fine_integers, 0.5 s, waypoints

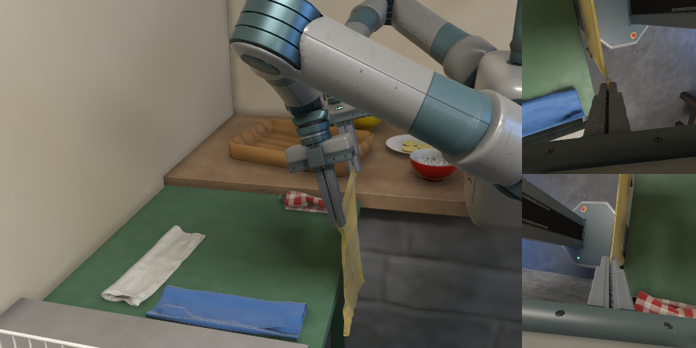R 379 -165 178, -27 31 -91, 96 -2 -29, 2. L 377 115 179, -29 17 -94, -95 -1 30, 2. Base. Camera 241 1066 694, 27 -88 -39, -96 -28 -4
37911,-16543,17845,-19903,-18565,-174,180,37748,11545,17932,21091,-21446,-5099,190,0,0,0

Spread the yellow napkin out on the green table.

43270,-17065,11845,-20259,-17696,489,35,42828,11984,11932,20784,-20970,-5838,0,13,-18,-2
